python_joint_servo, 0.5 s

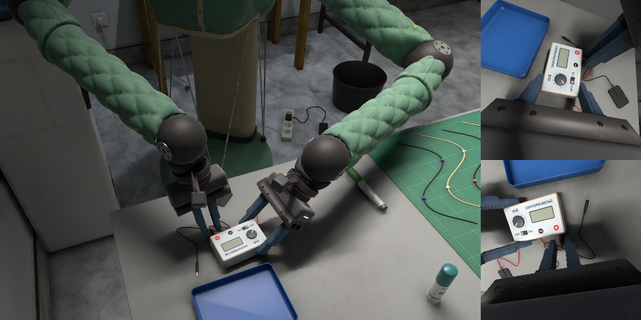R joints 89 -7 -102 63 94 -63 -157, 844 363 30, 10 26 -96, 73 -67 -10, 17. L joints 35 64 -37 100 86 -52 156, 828 451 24, 52 -49 -70, -68 -73 0, 65. Torso joints 597. Camera 1310 597 711, -68 -25 -69, -34 94 0
right.servo_j([1.556, -0.120, -1.778, 1.092, 1.639, -1.092, -2.748])
right.gripper.move(0.017)
left.servo_j([0.612, 1.119, -0.641, 1.742, 1.500, -0.904, 2.725])
left.gripper.move(0.065)
torso.move(0.597)

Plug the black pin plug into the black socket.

right.servo_j([1.605, -0.218, -1.806, 0.884, 1.687, -1.229, -2.592])
left.servo_j([0.612, 1.119, -0.641, 1.740, 1.502, -0.905, 2.723])
left.gripper.move(0.055)
